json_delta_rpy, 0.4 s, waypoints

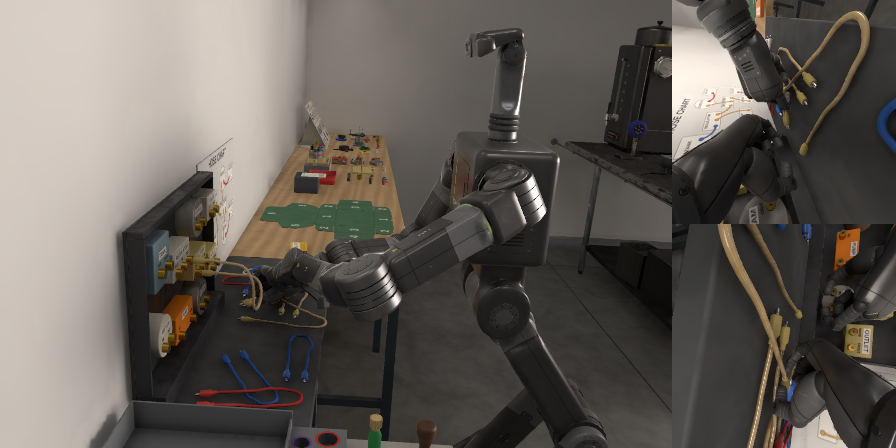R 501 -161 827, 52 -50 -69, 70 72 0, 10, tips 17 29 107, 18 65 108, 6 43 75, -10 40 66, -21 39 60. L 546 -16 875, 71 -2 -70, 4 100 1, 10, tips 18 -29 106, 18 -65 108, 6 -44 74, -10 -40 66, -21 -39 60. Base. Camera 326 1340 1513, 2 -96 -29, -100 -3 4

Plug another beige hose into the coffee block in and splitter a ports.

{"right": {"position": {"x": 0.0, "y": 0.0, "z": 0.2}, "grip": 0.01, "thumb": {"thumb_x": 0.0, "thumb_y": 5.0, "thumb_z": 0.0}, "index": {"index_x": 0.5, "index_y": -7.6, "index_z": 0.1}, "middle": {"middle_x": -0.2, "middle_y": 0.1, "middle_z": 0.4}, "ring": {"ring_x": 0.0, "ring_y": 0.1, "ring_z": -0.6}, "little": {"little_x": 0.4, "little_y": -0.6, "little_z": -0.5}}, "left": {"position": {"x": 0.0, "y": 0.0, "z": -0.1}, "index": {"index_x": -0.6, "index_y": -0.6, "index_z": 0.4}, "middle": {"middle_x": 0.0, "middle_y": 0.0, "middle_z": -0.1}, "ring": {"ring_x": -0.3, "ring_y": 0.2, "ring_z": -0.2}, "little": {"little_x": -0.4, "little_y": 0.0, "little_z": 0.1}}, "base": {"forward": 0.1, "left": 0.0, "turn_left": 0.0}}
